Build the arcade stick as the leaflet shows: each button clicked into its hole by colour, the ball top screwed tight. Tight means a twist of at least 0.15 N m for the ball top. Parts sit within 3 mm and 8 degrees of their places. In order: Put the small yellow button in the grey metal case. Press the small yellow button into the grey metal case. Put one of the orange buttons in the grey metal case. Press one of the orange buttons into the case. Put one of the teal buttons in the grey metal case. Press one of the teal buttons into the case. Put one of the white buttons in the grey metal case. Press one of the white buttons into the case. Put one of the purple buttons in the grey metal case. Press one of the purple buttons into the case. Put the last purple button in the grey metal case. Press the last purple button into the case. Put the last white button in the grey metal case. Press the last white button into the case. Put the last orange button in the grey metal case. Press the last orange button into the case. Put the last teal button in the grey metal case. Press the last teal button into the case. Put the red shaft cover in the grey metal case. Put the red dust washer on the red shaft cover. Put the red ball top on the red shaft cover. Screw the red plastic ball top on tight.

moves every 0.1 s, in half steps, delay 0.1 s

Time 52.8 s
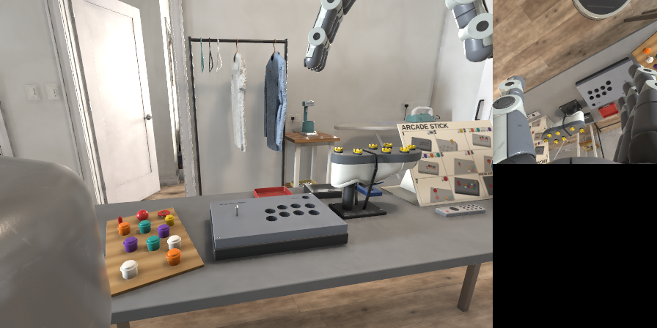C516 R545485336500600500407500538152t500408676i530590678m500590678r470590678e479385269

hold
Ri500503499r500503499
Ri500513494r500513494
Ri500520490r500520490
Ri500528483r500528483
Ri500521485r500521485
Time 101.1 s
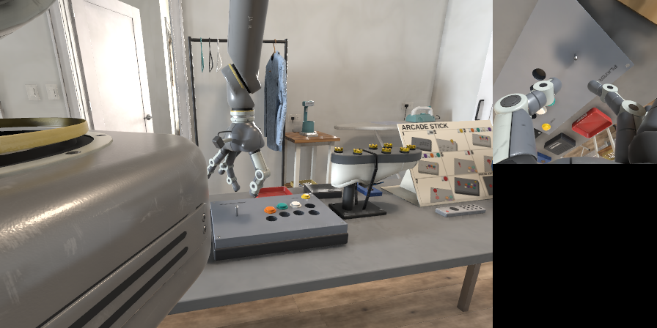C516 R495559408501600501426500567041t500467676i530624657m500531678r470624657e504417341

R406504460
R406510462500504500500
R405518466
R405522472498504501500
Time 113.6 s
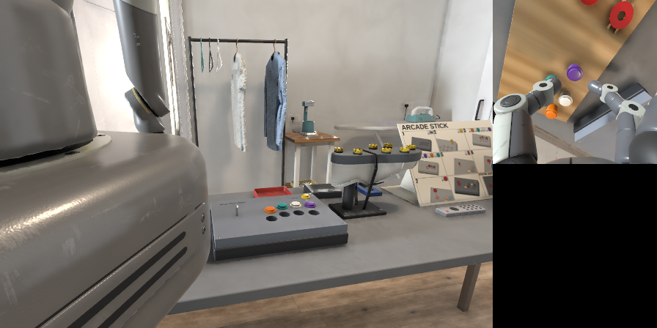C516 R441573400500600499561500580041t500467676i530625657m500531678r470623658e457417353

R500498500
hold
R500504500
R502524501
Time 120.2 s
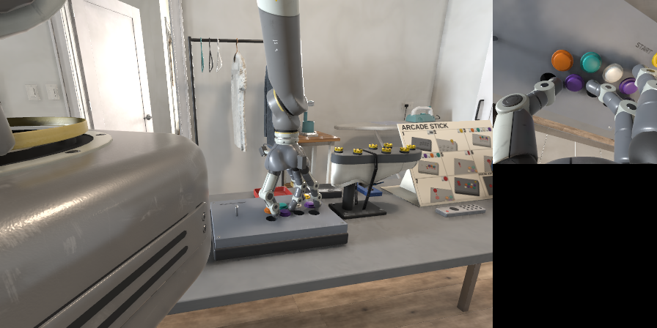C516 R524572405500600500584500554037t500468676i530595676m500529678r470596676e502424348

Ri500517490r500519488
Ri500516489r500514490
R505490503501500498500i500512491r500512490
R513480509504500493500i500509492r500508493
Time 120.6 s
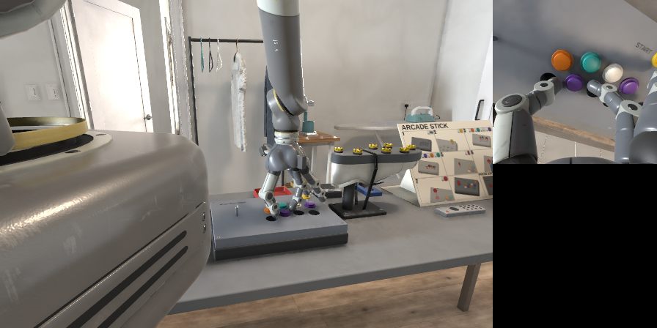C516 R524572405500600500584500554040t500468676i530618663m500530678r470618663e502424348

R528480517507500490500r500505496
R535488521507500488500i500503497r500503498
R527506513506500490500
R507522504e505514509
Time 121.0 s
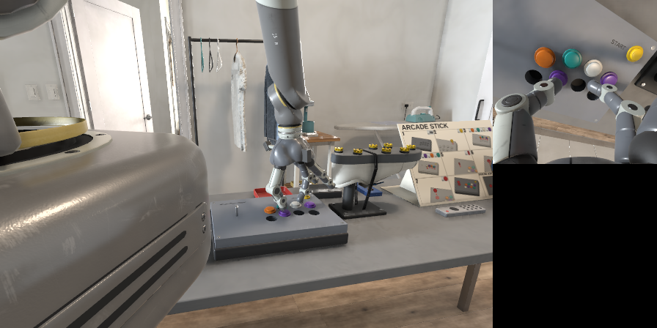C516 R530568408507600505584492554040t500468676i530623658m500531678r470625657e500422348

R500520500e508514506
Rt500499501
Rt500498501
R502518499
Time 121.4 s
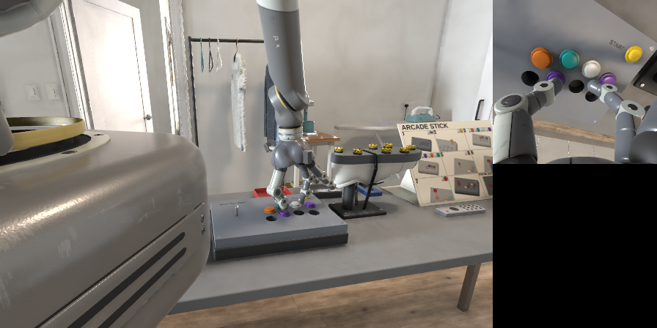C516 R531569409508600505584491554039t500469675i530625657m500531678r470625657e501424348

R502514499
R502496499499500502500t500497502
R500474500496500507500
R484458496494500510500
R462456492494498510500t500501500
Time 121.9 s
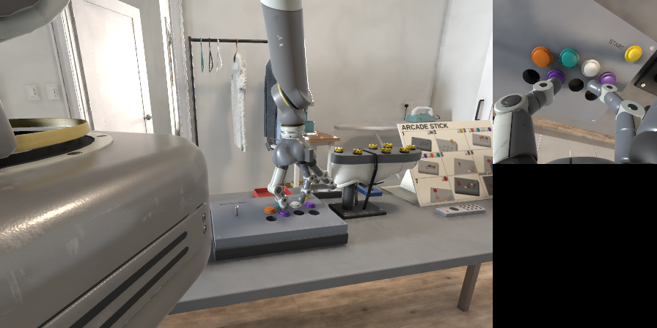C516 R531567409504600503584494554041t500466676i530625657m500531678r470625657e502423347

R440470486495490505500
R422482482496480501500t500501499
R411490477498472501500
R406492474500470500500
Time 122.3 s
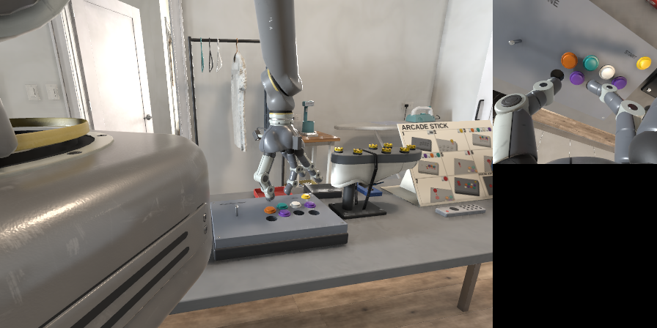C516 R519560406500600500579500561041t500467676i530625657m500531678r470625657e498417344

R405496472500470500500
R404496475498470501500
R403496473498470501500
R405496472501470502500
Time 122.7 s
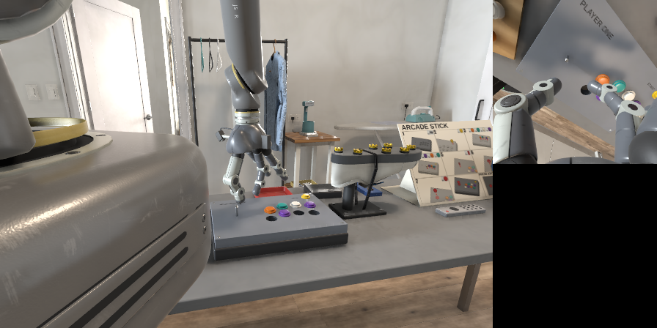C516 R498559400501600500563499578041t500467676i530625657m500531678r470625657e489410342

R407504470501470502500
R407514472498470501500
R405524473498468501500
R408528474500470500500
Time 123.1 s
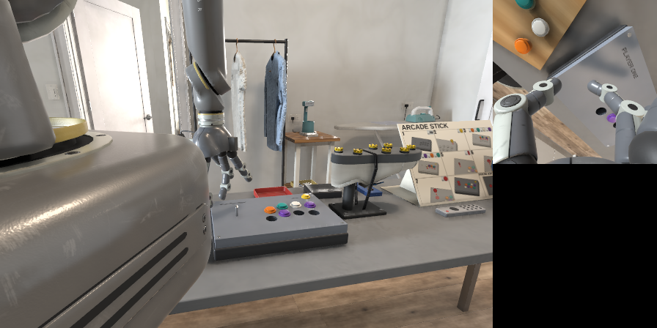C516 R477560393500600500543500590041t500467676i530625657m500531678r470625657e480407341

R416532476500472500500
R425536477500476500500
R444542485501486502500
R461542488
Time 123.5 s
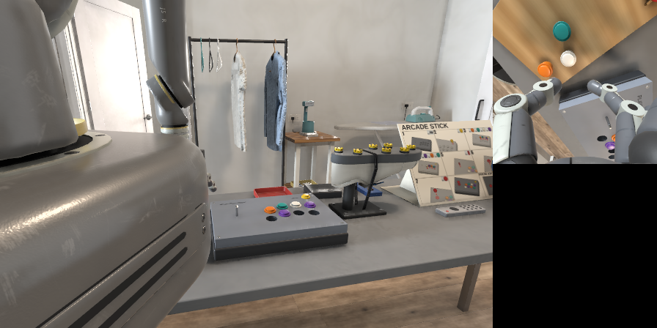C516 R458567388501600500523500597041t500467676i530625657m500531678r470625657e469409346

R481526493
R495508497
R500500500500500500500
hold
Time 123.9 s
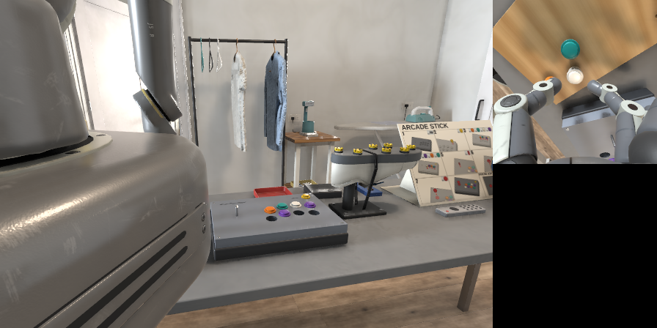C516 R452573386500600500521500598041t500467676i530625657m500531678r470625657e465413349

R501504502
R502522501
R502542501
R502544501
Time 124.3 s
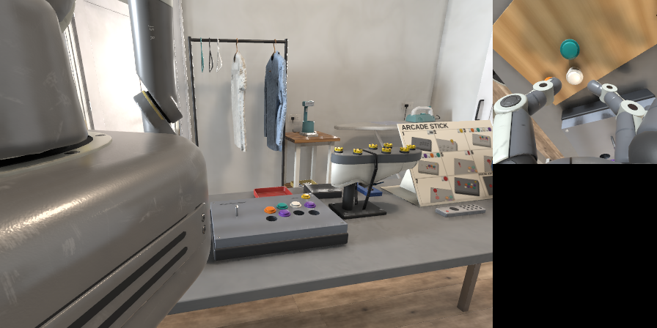C516 R453575387500600500521500598041t500467676i530625657m500531678r470625657e465415351

R501532502
R501518498
R502508499
R500502500
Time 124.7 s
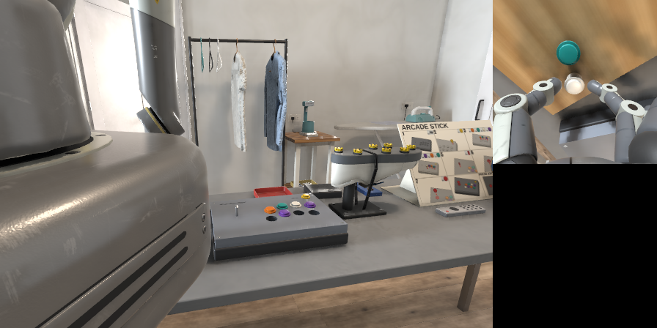C516 R453583387500600500521500598041t500467676i530625657m500531678r470625657e464420355

hold
hold
Rt500504500m500495500
Rt500505500m500494500
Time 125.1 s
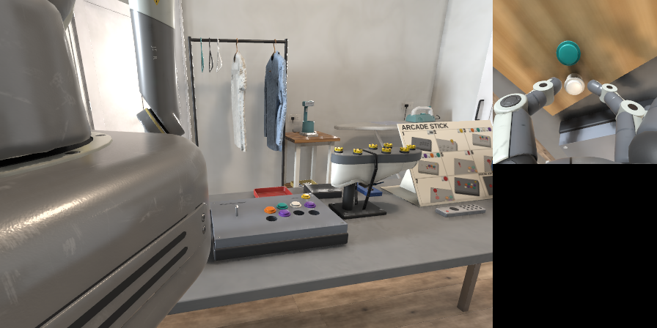C516 R453583387500600500521500598041t500467676i530625657m500530678r470625657e463420356

Rm500494500
Rt500505500m500496500
Rt500501500m500497499
Rt500505499i500496504m500490497r500498502
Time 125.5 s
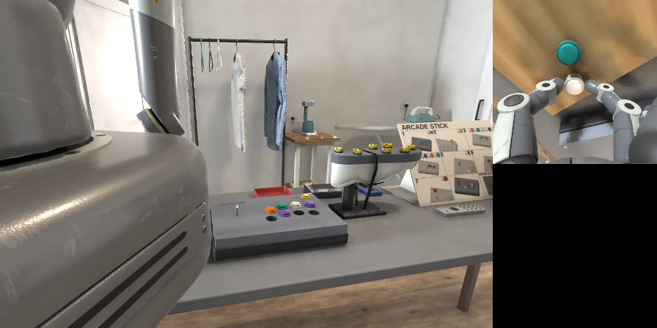C516 R453583387500600500521500598031t500471676i530625657m500525679r470625657e463420356

Rt500509497i500493506m500484494r500493506
Rt500511496i500493506m500482493r500491508
Rt500512496i500492506r500491507
R500490500i500492506m500483494r500492506
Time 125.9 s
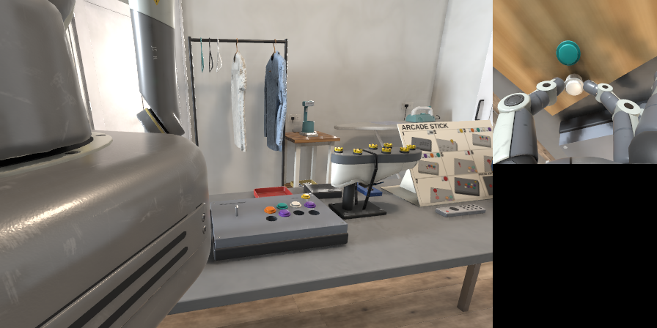C516 R453583387500600500521500598028t500472675i530618662m500523677r470618663e463420356

R500474500i500492506r500493505
R500456500i500492505
R500448500i500492505e518464468
R500464500i500492505r500501499e515476479
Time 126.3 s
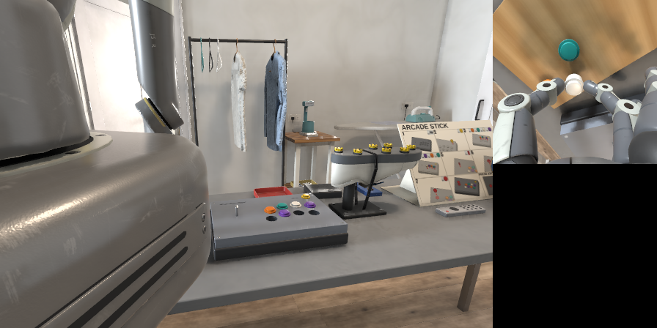C516 R453576387500600500521500598028t500472675i530608670m500523677r470607671e464416352

Ri500492505e507492494
hold
hold
R513474501500498500500
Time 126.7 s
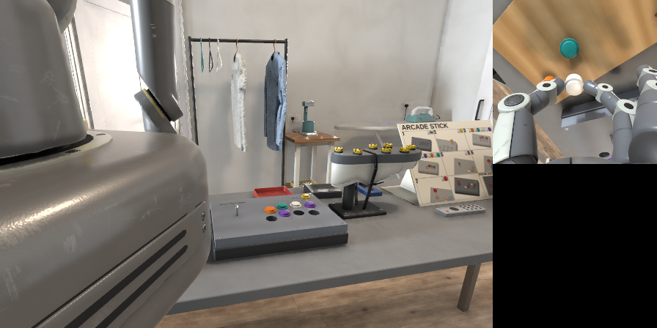C516 R453573387500600500521500598028t500472675i530600675m500523677r470603673e466413350

R530452504500494500500
R549454505500482500500
R562468508498470501500
R570476512498466501500
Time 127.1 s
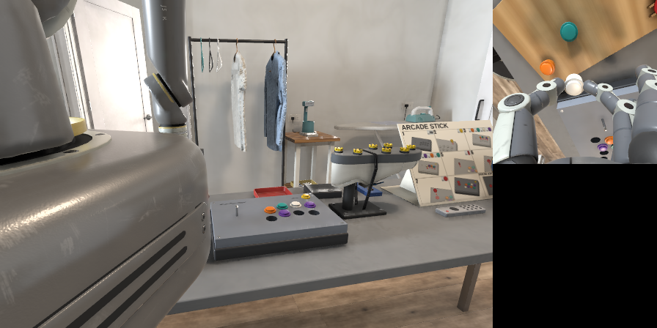C516 R461565388500600500511500599028t500472675i530599675m500523677r470603673e472408344

R574482513500464500500
R575486510500464500500
R574488513500464500500
R574488513500464500500
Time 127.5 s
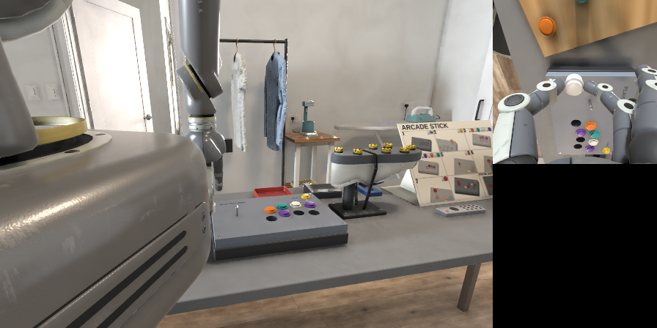C516 R475561390500600500487500599028t500472675i530599675m500523677r470603673e486407340

R574488513500466500500
R575490514500466500500
R575490514499464498500
R575490514499464498500
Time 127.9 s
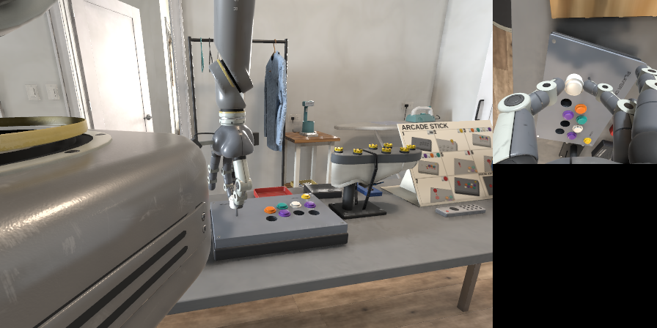C516 R493558393500600500457500590028t500472675i530599675m500523677r470603673e498409336

R573492515500466500500
R573498517500468500500
R567508519500474500500
R547528514500486500500
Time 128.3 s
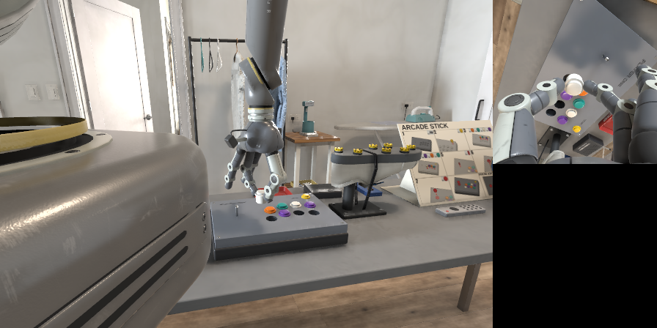C516 R508557396500600500437500578028t500472675i530599675m500523677r470603673e508412333

R525544508
R509532504
R502510501501500498500
hold
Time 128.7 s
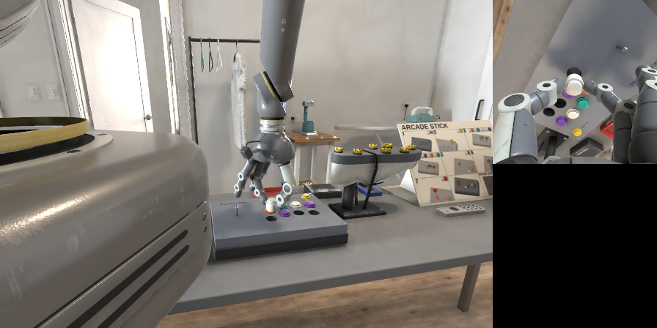C516 R515564399500600500433500574028t500472675i530599675m500523677r470603674e513419335

hold
R498516501
R498532499
R499532498
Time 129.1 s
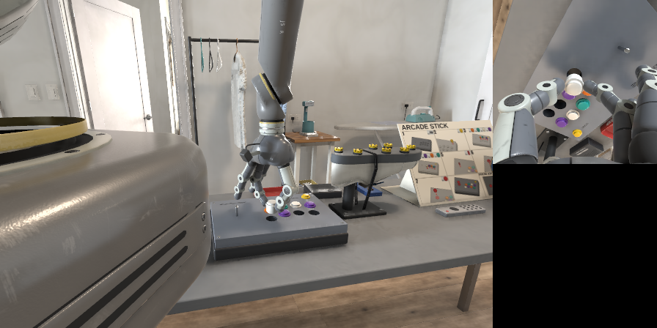C516 R515566398500600500432500574028t500472675i530599675m500523677r470603674e513419336

R499522498
R499516498
R500514500501498502500t500509497m500488496r500504498
Rt500503499m500496499r500501499
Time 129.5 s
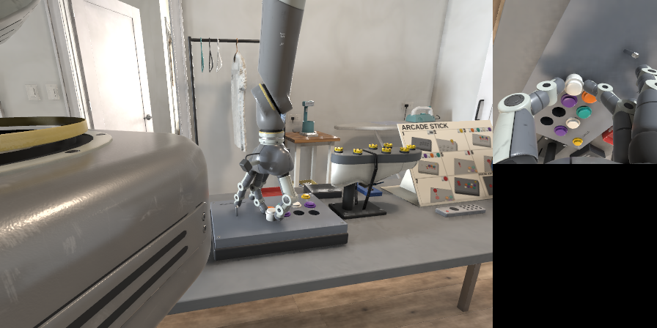C516 R515571398500600500432500574028t500472675i530599675m500523677r470603673e513422339

R500502500500500500500t500499500m500501500r500499500
Rt500498500m500502500r500499501
Rt500496500m500502500r500496502
Rt500496500m500503500
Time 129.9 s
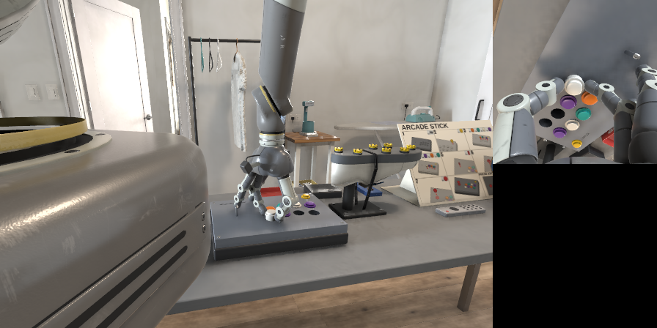C516 R514572398500600500432500573032t500471675i530599675m500526678r470603673e514423339

Ri500503498m500504500r500501500
Rt500499500i500514492r500513492
Ri500519487r500519487
R495490505502500501500i500517488m500501500
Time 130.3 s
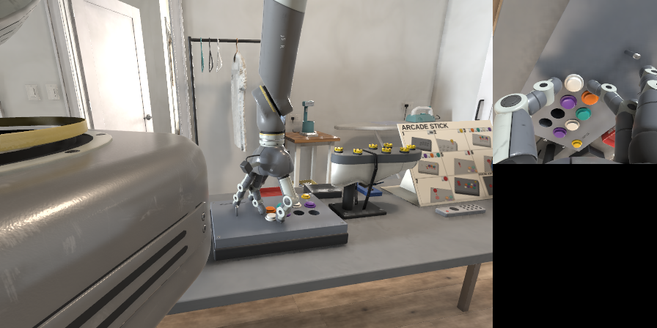C516 R514572398500600500432500573039t500467676i530608670m500529678r470608670e514423339

R489480511505500505500i500510492m500501500r500512490
R479480522509500510500r500508493
R475488530511500511500i500505496
R483508521508500508500i500504496
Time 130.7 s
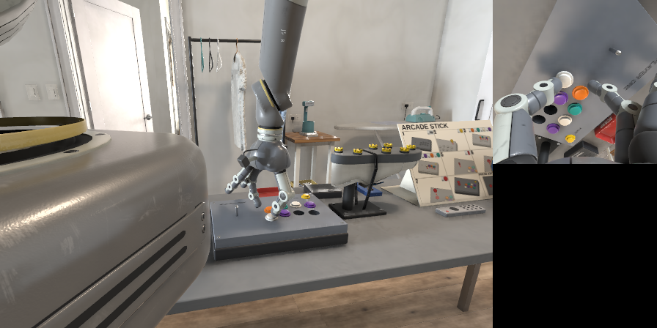C516 R511568402495600505432493573040t500467676i530621660m500530678r470622659e515422337

R493524506
R498520501
Rt500499501
Rt500498502
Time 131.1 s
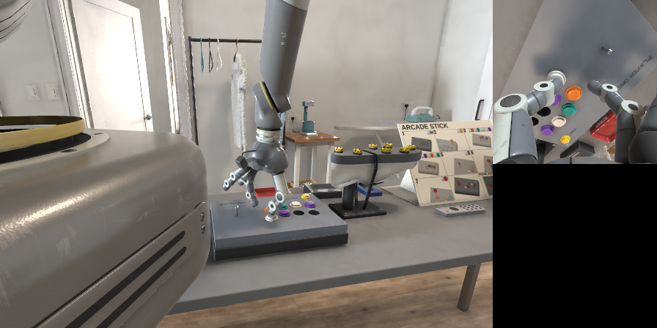C516 R510569404494600507432491573038t500469674i530624657m500530678r470624658e517424337

Rt500498502
R498512501t500497502
R499494502498500499500t500497502
R496474501495500495500t500497502e484484496
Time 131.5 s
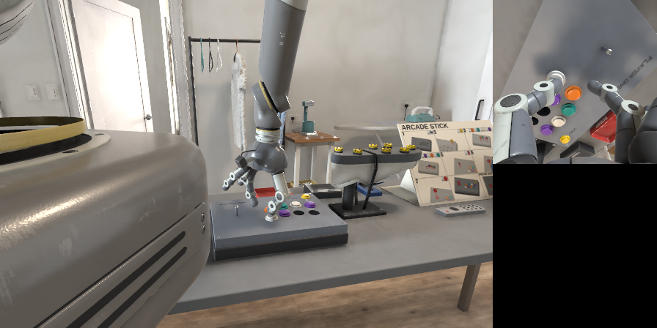C516 R510569404494600506432492573039t500468675i530624657m500530678r470624657e516424338

R486454494492500494500e473468491
R472448481492500492500t500501500e462458490
R450458468
R430476457498500499500
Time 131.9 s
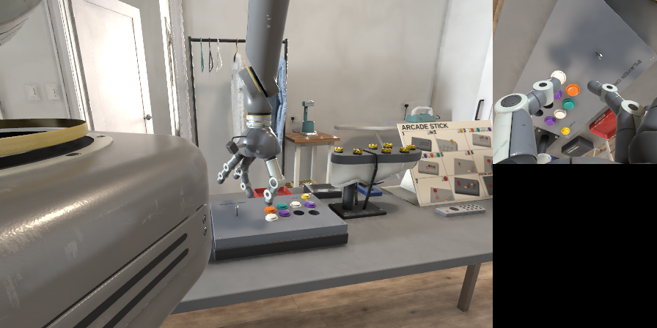C516 R505560401500600501432499573041t500466677i530624657m500530678r470624657e510417337

R421496449
R417512446
R413518448
R411518450
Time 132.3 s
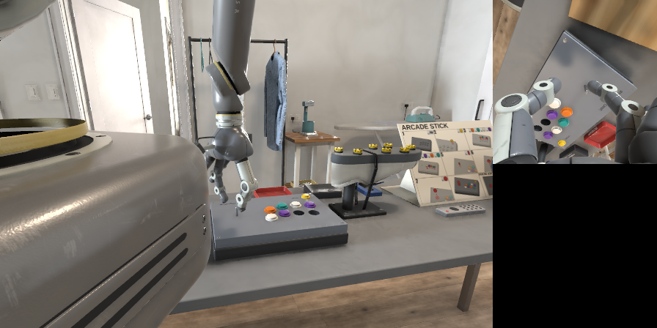C516 R487560390500600500432500573041t500467676i530624657m500530678r470624657e500410335

R413518448
R415520447
R418524450
R426530456
